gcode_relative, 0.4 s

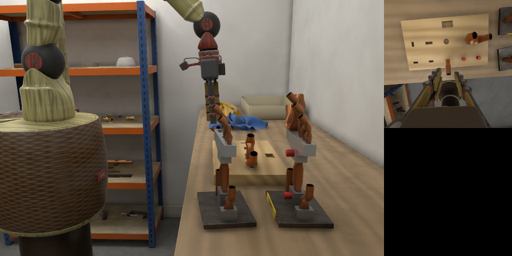R 572 67 161, 7 0 -100, 10 -100 1, 35. Camera 691 -920 345, -18 96 -22, 98 18 -2

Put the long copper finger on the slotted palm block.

G91 G1 X0.0 Y1.4 Z-1.2 A0.3 B-0.1 C0.7 S35.0
